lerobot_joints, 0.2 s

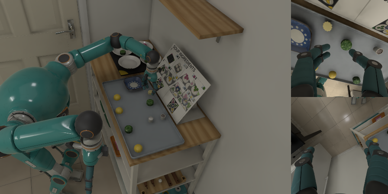R joints 6 141 37 64 -49 110 100, 469 -407 312, 0 0 -100, 0 100 0, 126, tips 0 -75 146, 12 74 147, -12 74 147. L joints 121 72 -75 86 -78 97 0, 572 262 95, 0 0 -100, 74 -67 0, 48, tips 0 33 145, 12 -31 147, -12 -32 147. Torso joints 354. Base. Camera 642 -784 1039, -6 72 -69, 99 15 7
{"right_j1.pos": 6.5, "right_j2.pos": 140.9, "right_j3.pos": 36.6, "right_j4.pos": 64.0, "right_j5.pos": -48.8, "right_j6.pos": 109.9, "right_j7.pos": 100.0, "right_grip.pos": 100, "right_thumb_x.pos": 0.0, "right_thumb_y.pos": -74.9, "right_thumb_z.pos": 145.6, "right_index_x.pos": 11.5, "right_index_y.pos": 73.6, "right_index_z.pos": 146.7, "right_middle_x.pos": -11.5, "right_middle_y.pos": 73.6, "right_middle_z.pos": 146.7, "left_j1.pos": 120.5, "left_j2.pos": 72.3, "left_j3.pos": -75.4, "left_j4.pos": 86.4, "left_j5.pos": -77.9, "left_j6.pos": 96.9, "left_j7.pos": 0.2, "left_grip.pos": 38, "left_thumb_x.pos": 0.0, "left_thumb_y.pos": 33.0, "left_thumb_z.pos": 145.5, "left_index_x.pos": 11.5, "left_index_y.pos": -31.4, "left_index_z.pos": 146.7, "left_middle_x.pos": -11.5, "left_middle_y.pos": -32.0, "left_middle_z.pos": 146.9, "t1.pos": 354.0, "forward.pos": 0.0, "left.pos": 0.0, "turn_left.pos": 0.0}

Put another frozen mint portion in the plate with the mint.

{"right_j1.pos": 6.5, "right_j2.pos": 140.8, "right_j3.pos": 36.6, "right_j4.pos": 64.1, "right_j5.pos": -48.8, "right_j6.pos": 109.9, "right_j7.pos": 100.1, "right_grip.pos": 100, "right_thumb_x.pos": 0.0, "right_thumb_y.pos": -74.9, "right_thumb_z.pos": 145.6, "right_index_x.pos": 11.5, "right_index_y.pos": 73.6, "right_index_z.pos": 146.8, "right_middle_x.pos": -11.5, "right_middle_y.pos": 73.6, "right_middle_z.pos": 146.8, "left_j1.pos": 119.6, "left_j2.pos": 68.7, "left_j3.pos": -75.6, "left_j4.pos": 84.5, "left_j5.pos": -79.5, "left_j6.pos": 95.2, "left_j7.pos": -2.6, "left_grip.pos": 38, "left_thumb_x.pos": 0.0, "left_thumb_y.pos": 32.9, "left_thumb_z.pos": 145.5, "left_index_x.pos": 11.5, "left_index_y.pos": -31.0, "left_index_z.pos": 146.8, "left_middle_x.pos": -11.5, "left_middle_y.pos": -32.6, "left_middle_z.pos": 147.0, "t1.pos": 354.1, "forward.pos": 0.0, "left.pos": 0.3, "turn_left.pos": 0.0}
